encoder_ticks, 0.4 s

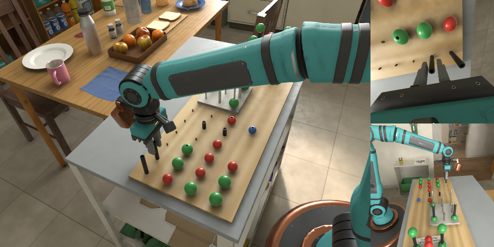R joints -8 4 107 0 69 8, 670 81 66, 0 0 -100, 0 100 0, 23. Camera 288 502 689, 39 -61 -69, -88 -47 -7
1962,2092,3271,2048,2829,2136,23

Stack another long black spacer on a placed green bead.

1961,2090,3267,2043,2834,2139,0
